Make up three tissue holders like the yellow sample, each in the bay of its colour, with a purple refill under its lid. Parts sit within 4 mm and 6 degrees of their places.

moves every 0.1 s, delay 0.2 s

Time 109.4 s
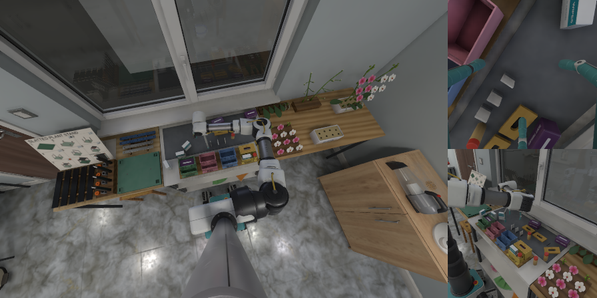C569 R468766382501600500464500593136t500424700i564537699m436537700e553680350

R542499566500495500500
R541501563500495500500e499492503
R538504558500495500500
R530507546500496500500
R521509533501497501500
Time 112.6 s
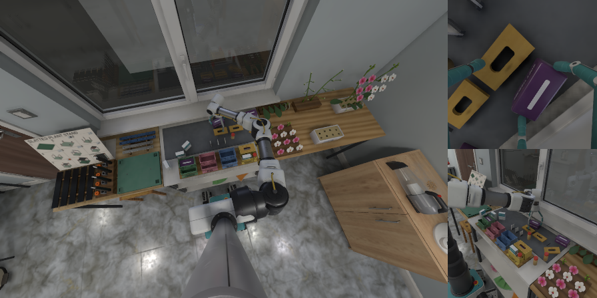C569 R489778415501600500456500590127t500424700i556532700m440535700e549682350

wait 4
R499498498
hold
hold
hold
R500489497
R499479494
R495468483500502500500e518485502
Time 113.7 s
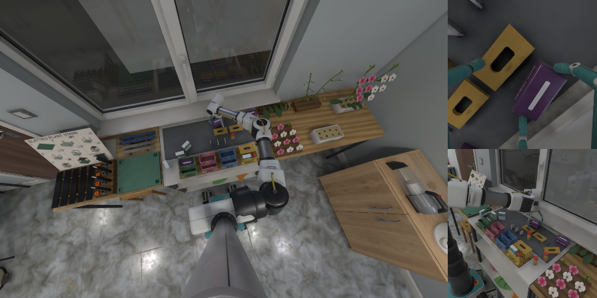C569 R489777415501600500456500590126t500424700i554533699m441535700e550682350

R492463469501503500500e526484502
R488465452501505500500e532486500
R485471439500505500500e531491498
R483478430500506500500
R481483427500506500500
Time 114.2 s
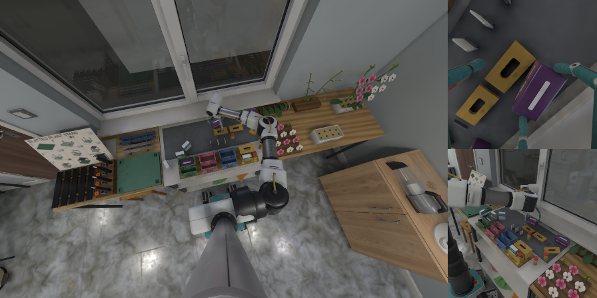C569 R485765401501600501460499592125t500424700i554533699m441535700e559677350

R481486425500507499500
R481487424500507499500
R480488424500507499500e505503498
R480488424500507500500
R481488424500507500500
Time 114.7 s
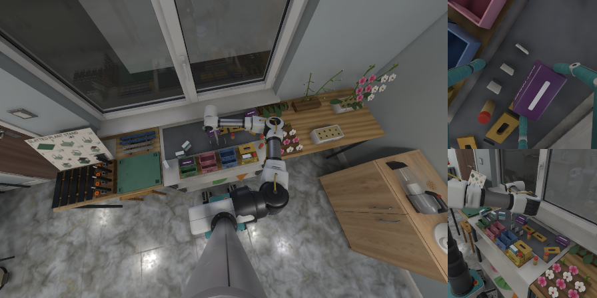C569 R479761376501600502467499594125t500424700i554533699m441535700e565678349

R481488424500506500500
R481489424500506500500
R481489425500506500500
R482491429500506500500e480508501
R484494437500505500500e479510500
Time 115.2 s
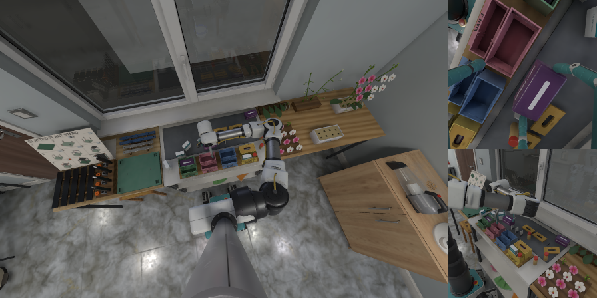C569 R472757348501600503475498597125t500424700i554533699m441535700e562681349

R488501453e482509499
R493507470
R496507484
R498505493
hold
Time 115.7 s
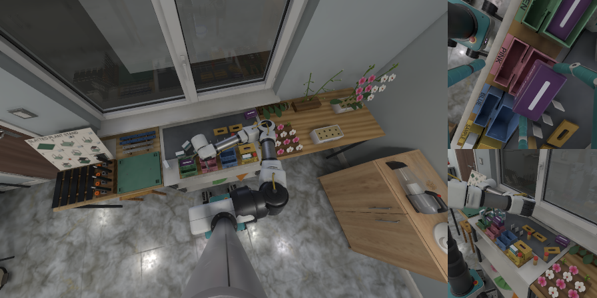C569 R468757331501600503480498598125t500424700i554533699m441535700e557685349

hold
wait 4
R500500499
hold
hold
R499499499
